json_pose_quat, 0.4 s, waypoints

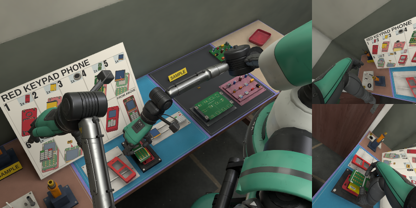R 440 7 37, -1 -1 -100, 52 86 -1, 22, tips 16 21 107, 17 71 108, 6 45 63, -10 42 57, -22 41 52. L 520 224 349, 0 -1 -100, -100 0 0, 96, tips 15 12 123, 21 -106 124, 4 -106 125, -13 -107 122, -28 -104 102. Base. Camera 164 511 956, 25 -60 -76, -91 -41 2
{"right": {"position": [0.440, 0.007, 0.037], "rotation": [0.002, -0.268, -0.964, 0.004], "gripper": 0.022, "thumb": [0.016, 0.021, 0.107], "index": [0.017, 0.071, 0.108], "middle": [0.006, 0.045, 0.063], "ring": [-0.010, 0.042, 0.057], "little": [-0.022, 0.041, 0.052]}, "left": {"position": [0.520, 0.224, 0.349], "rotation": [0.001, 0.706, -0.708, 0.002], "gripper": 0.096, "thumb": [0.015, 0.012, 0.123], "index": [0.021, -0.106, 0.124], "middle": [0.004, -0.106, 0.125], "ring": [-0.013, -0.107, 0.122], "little": [-0.028, -0.104, 0.102]}, "base": [0.000, 0.000, 0.000]}

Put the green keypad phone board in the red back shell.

{"right": {"position": [0.434, -0.004, 0.026], "rotation": [0.005, -0.266, -0.964, 0.005], "gripper": 0.007, "thumb": [0.016, 0.026, 0.105], "index": [0.018, 0.065, 0.106], "ring": [-0.010, 0.041, 0.057], "little": [-0.022, 0.042, 0.051]}, "left": {"position": [0.520, 0.224, 0.350], "rotation": [0.000, 0.707, -0.707, 0.000]}}
